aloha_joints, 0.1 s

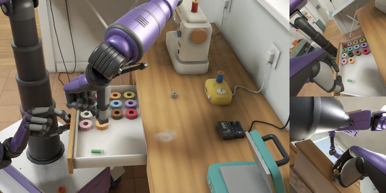R joints 18 24 -114 64 -130 -103 138, 287 -52 30, 73 68 3, -14 11 98, 16, tips 26 59 217, 42 100 219, 11 101 219, -17 75 98, -38 74 89. L joints 76 1 -98 82 105 -91 -115, 500 -68 182, 8 -5 -100, 96 -25 9, 5, tips 29 -59 195, 33 -105 198, 9 -76 130, -17 -70 116, -38 -69 104. Torso joints 543. Camera 1220 -735 996, -48 65 -59, 78 62 4
[1.331, 0.018, -1.716, 1.425, 1.839, -1.588, -2.000, 0.03, 0.029, -0.059, 0.195, 0.033, -0.105, 0.198, 0.009, -0.076, 0.130, -0.017, -0.070, 0.116, -0.038, -0.069, 0.104, 0.321, 0.418, -1.998, 1.118, -2.262, -1.796, 2.403, 0.09, 0.026, 0.059, 0.217, 0.042, 0.100, 0.219, 0.011, 0.101, 0.219, -0.017, 0.075, 0.098, -0.038, 0.074, 0.089, 0.543]

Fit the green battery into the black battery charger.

[1.286, -0.040, -1.707, 1.406, 1.705, -1.716, -2.190, 0.03, 0.029, -0.059, 0.195, 0.033, -0.105, 0.198, 0.009, -0.076, 0.130, -0.018, -0.071, 0.116, -0.036, -0.069, 0.104, 0.321, 0.422, -1.998, 1.119, -2.264, -1.800, 2.401, 0.01, 0.027, 0.086, 0.208, 0.039, 0.086, 0.214, 0.010, 0.089, 0.214, -0.018, 0.076, 0.097, -0.038, 0.074, 0.089, 0.543]
